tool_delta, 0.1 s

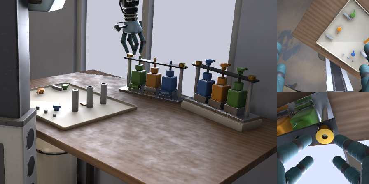R -3 299 1697, 13 99 8, -65 3 76, 30, tips 19 -23 131, 19 23 131, -19 23 131, -19 -22 131. L -472 26 1594, 0 100 0, 100 0 -9, 112, tips 19 66 131, 19 -66 131, -19 -66 131, -19 66 131. Base. Camera 478, 2 28 96, 100 -6 0

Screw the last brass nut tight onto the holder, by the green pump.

R502500497500502436501t500499500i500500500m500500500r500500500 L500500500 B500500500
